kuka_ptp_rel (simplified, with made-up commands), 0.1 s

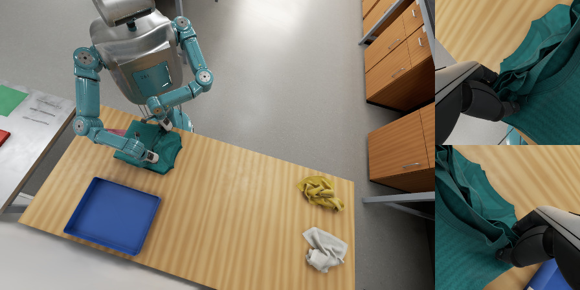R joints 60 34 -51 85 61 -97 -13, 495 -243 934, -33 -39 -86, 55 66 -51, 4, tips 17 42 125, 21 61 126, 4 61 125. L joints 82 -1 -92 92 71 -92 127, 357 -92 935, -42 -28 -86, -72 -48 51, 5, tips 19 -45 124, 21 -72 124, 5 -58 130. Torso joints 344. Base. Camera 898 -113 1887, -27 25 -93, 52 85 7

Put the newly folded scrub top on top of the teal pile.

R: PTP_REL {A1 0.76, A2 -1.87, A3 -1.12, A4 -2.73, A5 -1.00, A6 -0.18, A7 -0.38}
R: GRIP(0.4)
L: PTP_REL {A1 -0.62, A2 0.94, A3 0.07, A4 -0.91, A5 0.24, A6 1.01, A7 -2.21}
L: GRIP(0.0)
